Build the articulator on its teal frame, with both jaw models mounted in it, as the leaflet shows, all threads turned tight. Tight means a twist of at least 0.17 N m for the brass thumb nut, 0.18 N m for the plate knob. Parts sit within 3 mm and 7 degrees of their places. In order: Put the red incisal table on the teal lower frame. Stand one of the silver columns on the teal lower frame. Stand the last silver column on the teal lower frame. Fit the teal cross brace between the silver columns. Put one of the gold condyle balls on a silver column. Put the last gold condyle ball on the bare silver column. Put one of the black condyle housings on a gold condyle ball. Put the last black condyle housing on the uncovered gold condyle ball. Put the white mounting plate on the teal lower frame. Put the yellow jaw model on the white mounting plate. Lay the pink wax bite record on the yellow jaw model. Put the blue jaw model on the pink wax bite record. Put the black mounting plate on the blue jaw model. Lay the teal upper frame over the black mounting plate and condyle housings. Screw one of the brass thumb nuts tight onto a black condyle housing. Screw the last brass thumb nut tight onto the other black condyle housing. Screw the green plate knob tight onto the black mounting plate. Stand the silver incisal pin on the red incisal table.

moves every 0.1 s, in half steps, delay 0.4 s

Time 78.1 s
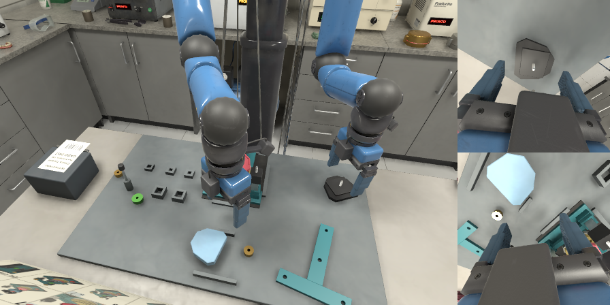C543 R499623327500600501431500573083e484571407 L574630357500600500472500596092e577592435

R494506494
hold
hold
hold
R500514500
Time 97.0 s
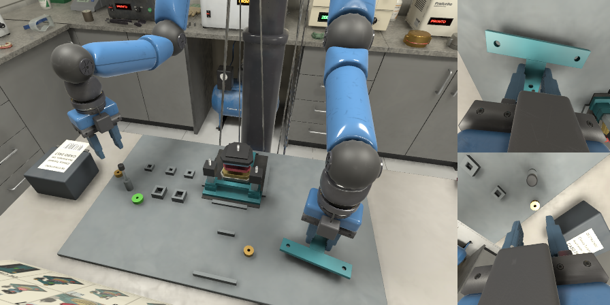C543 R425618371500600500433500426040e458574441 L550634316500600500409500542029e566556391

R499546502 L441428577500496500500
R498530499 L433436575502494501500
R499514497 L427448574503492499500
L423458574503490499500
L419470576502488501500
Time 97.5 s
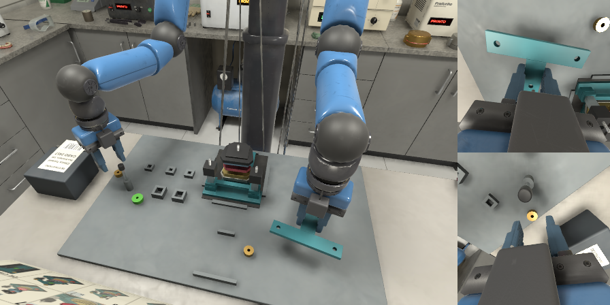C543 R425629368500600501433501426040e458574441 L543623324500600500409500542029e565564401

L419482581502486501500
L421498582502484501500
L427508574502486501500
R500500500 L449512554502488501500
L470510534500492500500
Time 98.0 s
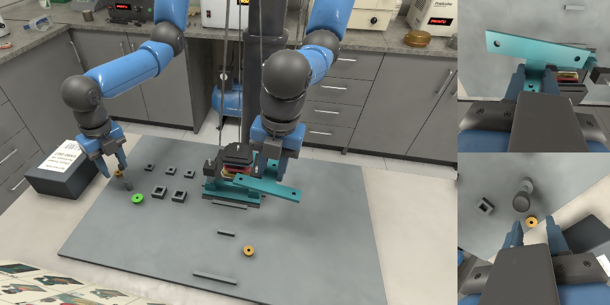C543 R425633368500600500433500426040e458574441 L523610345500600500406500534029e559570414

L487506516500496500500
hold
L500498500
hold
hold
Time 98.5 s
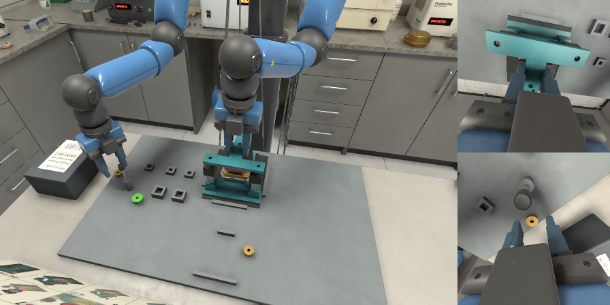C543 R425633368500600500433500426040e458574441 L507611362500600501403500522029e555573422

hold
hold
hold
hold
L502498505
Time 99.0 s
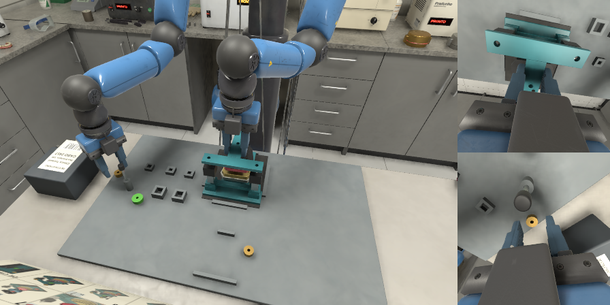C543 R425633368500600500433500426040e458574441 L506611362500600501402500522029e554573422

L501498510500498500500
hold
L501500503
L502502501
L502504501
L500504500
L500504500
